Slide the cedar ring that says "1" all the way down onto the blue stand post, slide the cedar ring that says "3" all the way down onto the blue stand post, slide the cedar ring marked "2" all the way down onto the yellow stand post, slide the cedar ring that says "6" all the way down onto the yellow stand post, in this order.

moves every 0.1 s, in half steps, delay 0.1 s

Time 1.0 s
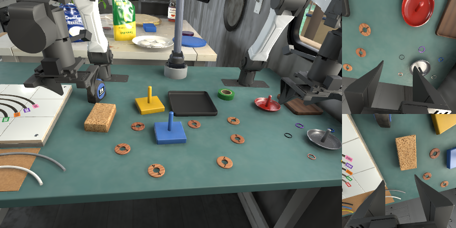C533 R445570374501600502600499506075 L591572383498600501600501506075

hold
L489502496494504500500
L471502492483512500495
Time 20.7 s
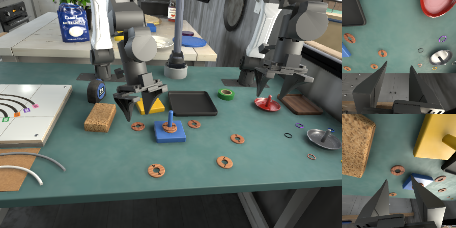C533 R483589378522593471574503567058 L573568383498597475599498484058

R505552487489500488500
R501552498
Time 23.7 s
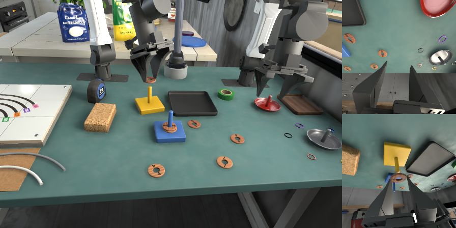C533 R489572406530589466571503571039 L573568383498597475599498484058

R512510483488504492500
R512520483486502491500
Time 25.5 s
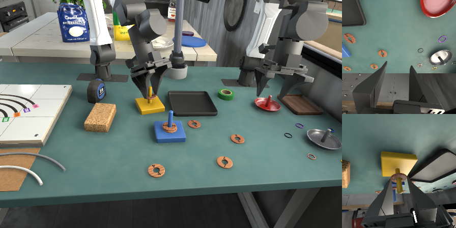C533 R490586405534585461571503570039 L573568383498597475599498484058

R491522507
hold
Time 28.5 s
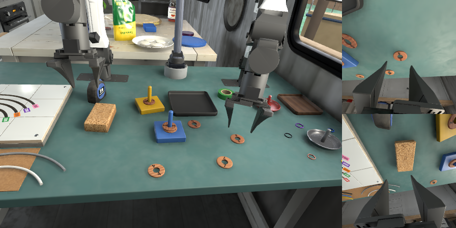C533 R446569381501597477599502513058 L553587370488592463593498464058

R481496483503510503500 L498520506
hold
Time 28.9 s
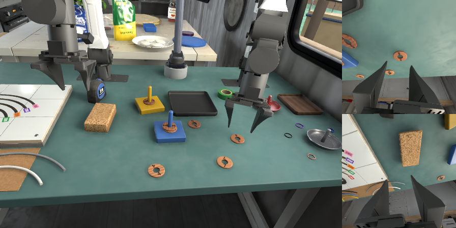C533 R443568377499597478600503508058 L553587370488592463593498464058

L494534481489498500500
L493544478487498502500
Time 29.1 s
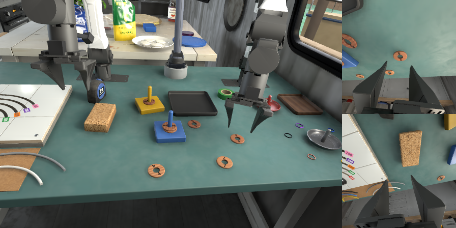C533 R443568377499598478600503508058 L553587370488592463593498464058

R491500495 L493552483487498502500
L495554490
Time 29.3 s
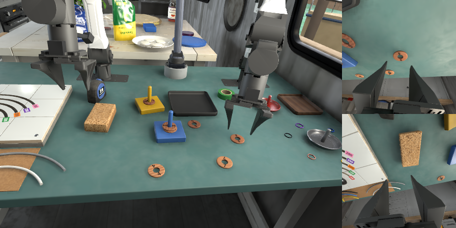C533 R443568377499598478600503508058 L552589369487591461593498464058

L498554499
L501550509498498499500
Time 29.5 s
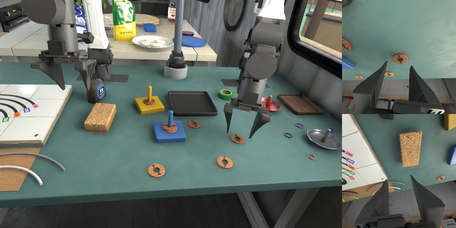C533 R443568377499598478600503508058 L552592369487590459593497464058

L505546517501498498500
L504536514503498497500
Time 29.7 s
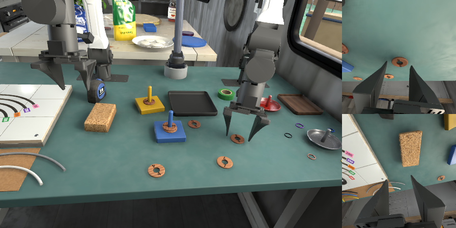C533 R443568377499598478600503508058 L552594369487590458593497464058

L504534514503498497472
hold
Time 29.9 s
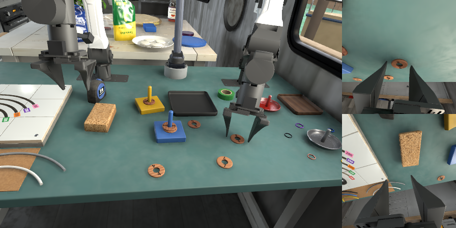C533 R443568377499598478600503508058 L552595369486589457593497464058

hold
hold
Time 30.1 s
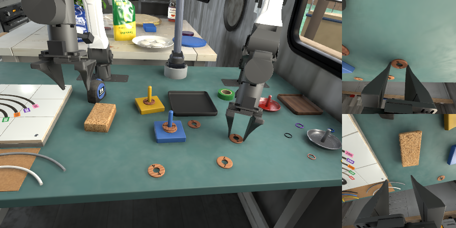C533 R443568377499598478600503508058 L552595369485589457593498464039

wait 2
L507512522509500493500
L504486531511502493500
L500444542516504491500
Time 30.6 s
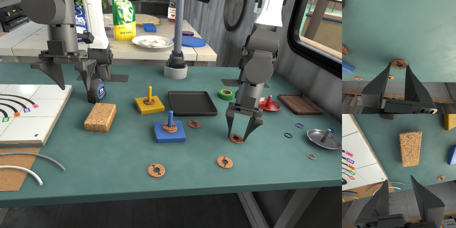C533 R443568377499598478600503508058 L552595369485589457593498464039

L491398556516506491500
L467356556511508493500
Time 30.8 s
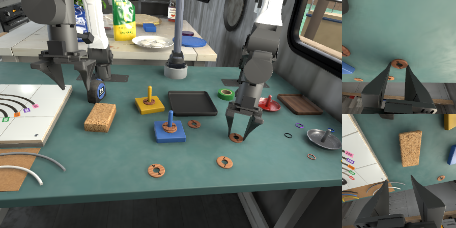C533 R443568377499598478600503508058 L552594371486591460593498464039

L442326545496510499500
L422334542488518504500
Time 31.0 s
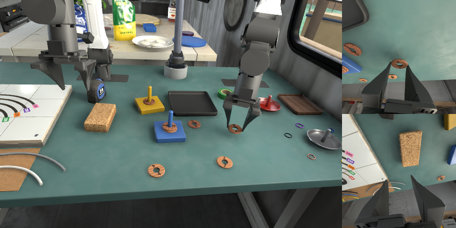C533 R443568377499598478600503508058 L550586374487592464592498461039

L411368549490526505500
L405414560495534502500
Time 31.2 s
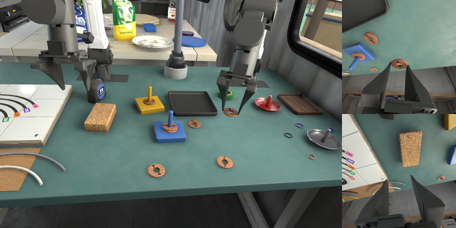C533 R443568377499598478600503508058 L543573375482589459590498457039

L398450568501540498500
L386480572503542497500
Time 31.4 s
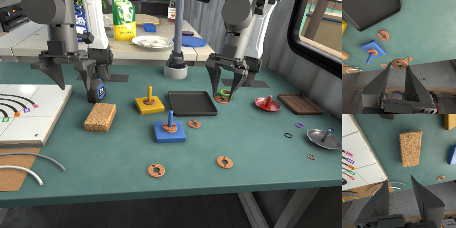C533 R443568377499598478600503508058 L536567379478588459586498450039

L374496574504542495500
L365510576505544493500
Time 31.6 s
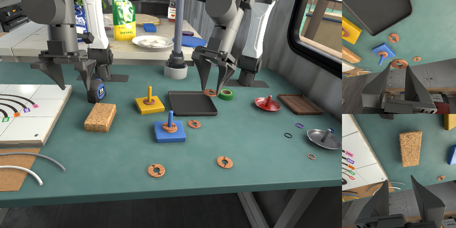C533 R443568377499598478600503508058 L528565384474588461581498441039

L363522577507544492500
L369526577507548492500
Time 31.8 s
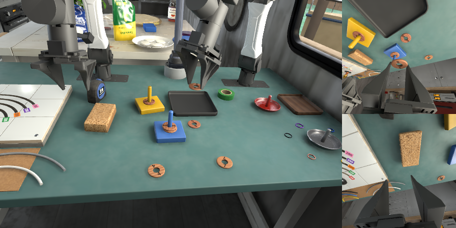C533 R443568377499598478600503508058 L517565389470588464574498433039

L380520575506550496500
L394512567503546497500
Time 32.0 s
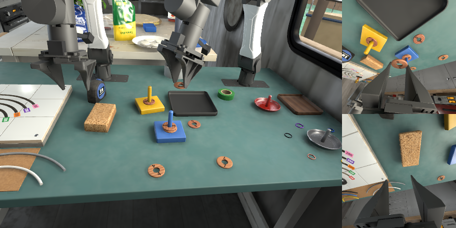C533 R443568377499598478600503508058 L507567395468589469566498425039

L404510557503536499500
L407512548500522500500
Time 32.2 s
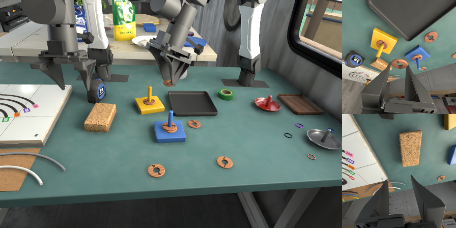C533 R443568377499598478600503508058 L500567399465589472558498419039

L416520540498512499500
L437536533499506496500
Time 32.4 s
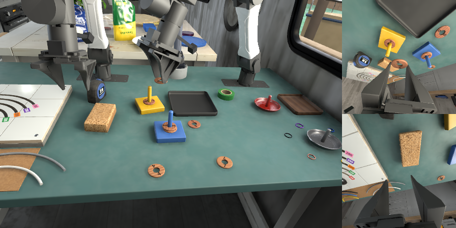C533 R443568377499598478600503508058 L493567402462589474553498415039

L461548527502502494500
L479542512
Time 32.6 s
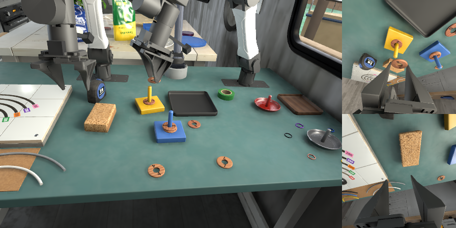C533 R443568377499598478600503508058 L489569406462589476551498414039

L487532500499498497500
hold
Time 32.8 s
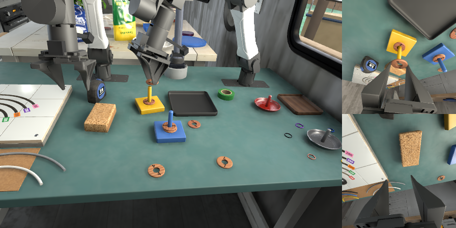C533 R443568377499598478600503508058 L488571407463590477550498414039

hold
L485526495497498501500
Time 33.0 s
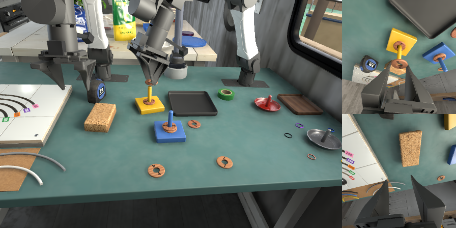C533 R443568377499598478600503508058 L487571407463590476550498414039

L477532492496498505500
L479542493
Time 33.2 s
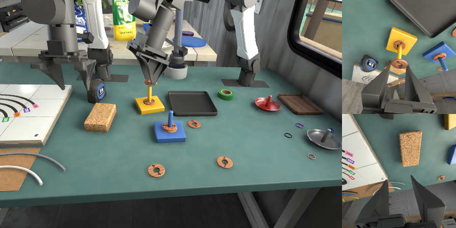C533 R443568377499598478600503508058 L487571406462589475550498414039

L486552497
L497556503501500498500
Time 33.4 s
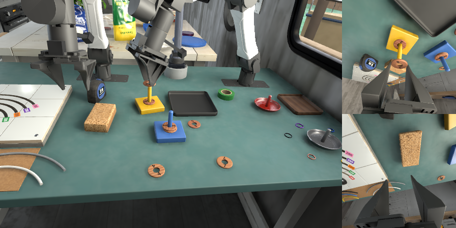C533 R443568377499598478600503508058 L485572406460588475550498414039

L504556508502500494500
L504544508
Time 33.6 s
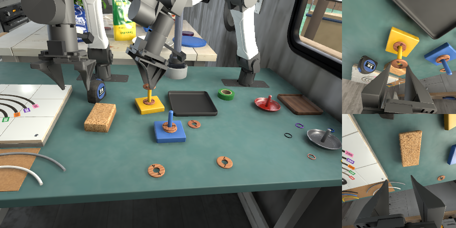C533 R443568377499598478600503508058 L486575406461589475550498414039

hold
hold
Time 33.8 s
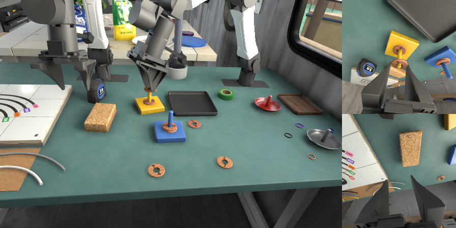C533 R443568377499598478600503508058 L486577407461589475550498414039

hold
L492528499498498499500
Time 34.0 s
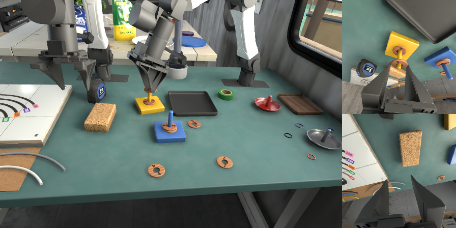C533 R443568377499598478600503508058 L486578407461589475550498414039

L487536495497498503500
L485550495496498505500
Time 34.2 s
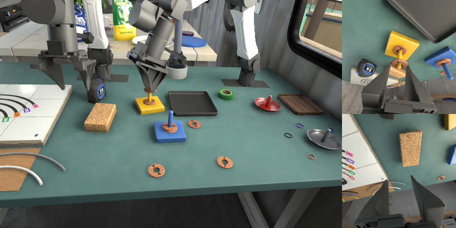C533 R443568377499598478600503508058 L486578406461589475550498414039

L487560495496498505500
L491564497
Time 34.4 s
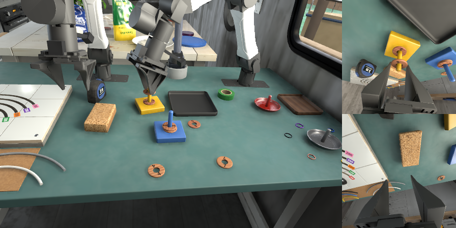C533 R443568377499598478600503508058 L486580406460588474550498414039

L496564501
L503558503500498500500
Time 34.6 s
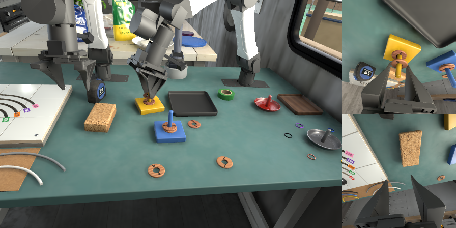C533 R443568377499598478600503508058 L486583406460588474550498414039

L510552508501498496500
L508540507
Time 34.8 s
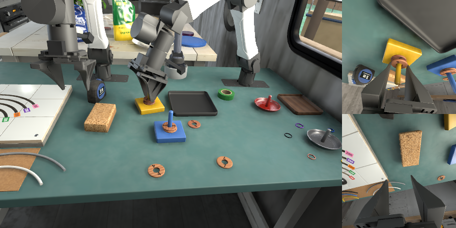C533 R443568377499598478600503508058 L486587407460588474550498414039

hold
L507528505
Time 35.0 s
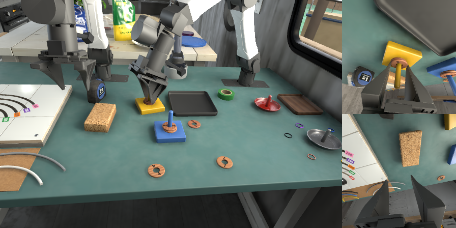C533 R443568377499598478600503508058 L486587407459588474550498414039

L507528505502498494500
hold
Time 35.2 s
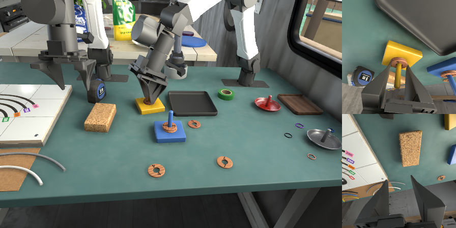C533 R443568377499598478600503508058 L486588407459587474551498414039

hold
L500500500500500500500
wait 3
L499500502500500500510
hold
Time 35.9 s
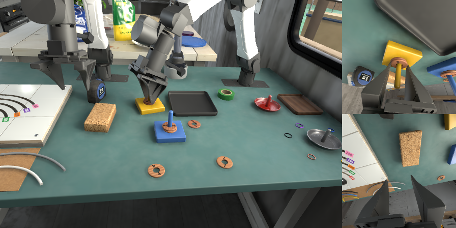C533 R443568377499598478600503508058 L486587406459587474551498414039

hold
hold
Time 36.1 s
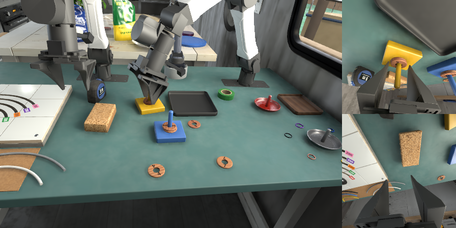C533 R443568377499598478600503508058 L486587406459587474551498414049

L501500503501500498509
L506490506502498494500
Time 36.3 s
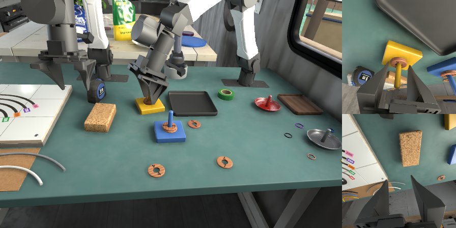C533 R443568377499598478600503508058 L486587407459587474551498414057

L512472513503498491500
L528436523505498487500
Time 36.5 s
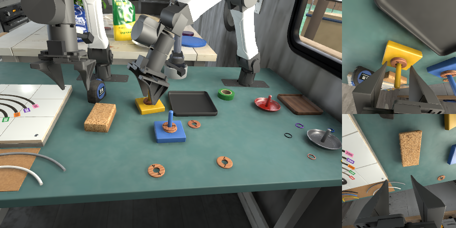C533 R443568377499598478600503508058 L486587407459588474550498414058

L543394530505498487500
L548356534
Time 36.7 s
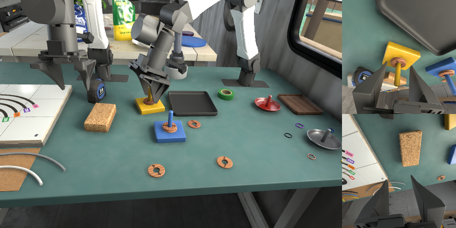C533 R443568377499598478600503508058 L488585407462589475551498414058

L553326536499498497500
L558328540495498502500
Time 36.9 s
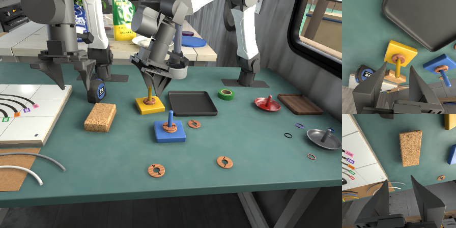C533 R443568377499598478600503508058 L490579409465591477550497414058

L565358544494498504500
L563406543494498504500
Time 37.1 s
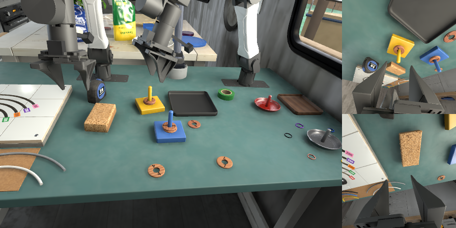C533 R443568377499598478600503508058 L492566410462589475551497414058

L551450537497498503500
L535486527497498501500
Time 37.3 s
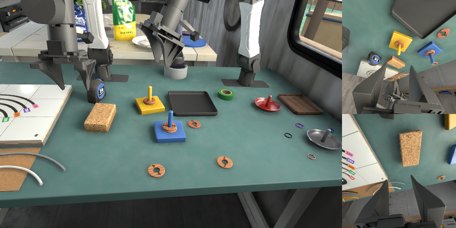C533 R443568377499598478600503508058 L496557413459587473551497414058

hold
hold
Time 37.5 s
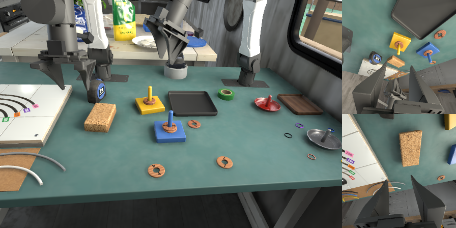C533 R443568377499598478600503508058 L499557414459587473551497414058

hold
hold
